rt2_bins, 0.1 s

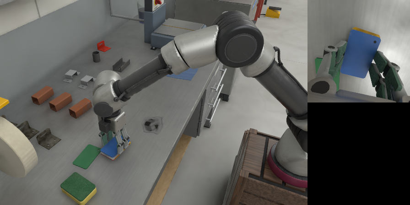R 470 -689 32, 0 0 -100, 15 99 0, 59. Camera 1006 -299 730, -72 -32 -62, -41 91 1

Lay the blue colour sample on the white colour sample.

0 128 128 126 128 128 128 133
